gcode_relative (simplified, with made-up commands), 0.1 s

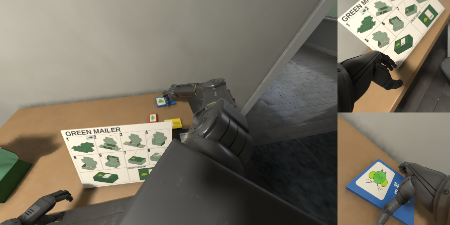R 479 -618 7, 13 7 -99, 73 -68 5, 81, tips 13 -31 89, 18 110 90, 4 111 91, -11 111 88, -26 105 70. L 431 137 76, -7 -13 -99, -29 95 -11, 36, tips 13 -15 104, 18 -63 105, 4 -63 105, -11 -64 102, -23 -66 92. Base. Head -57 49. Camera 95 -67 629, 35 -55 -75, -84 -54 0

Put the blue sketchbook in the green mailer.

T2 G91 G1 X0.0 Y0.0 Z0.0 A0.0 B0.0 C0.0 S35.7
